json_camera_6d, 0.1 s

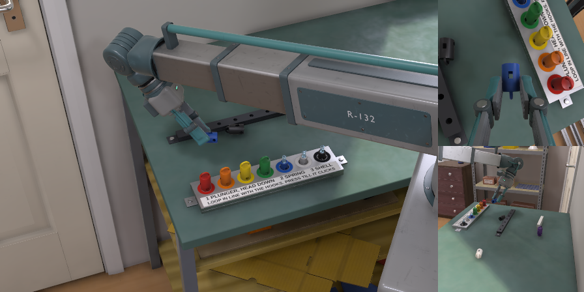R -36 -26 1492, 62 68 38, -3 51 -86, 21. Base. Camera 1059, -5 -74 -67
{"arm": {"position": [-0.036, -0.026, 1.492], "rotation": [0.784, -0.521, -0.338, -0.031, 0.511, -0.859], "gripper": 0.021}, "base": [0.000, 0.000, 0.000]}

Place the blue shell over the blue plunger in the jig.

{"arm": {"position": [-0.016, -0.040, 1.472], "rotation": [0.680, -0.731, 0.051, 0.343, 0.255, -0.904], "gripper": 0.000}, "base": [0.000, 0.000, 0.000]}
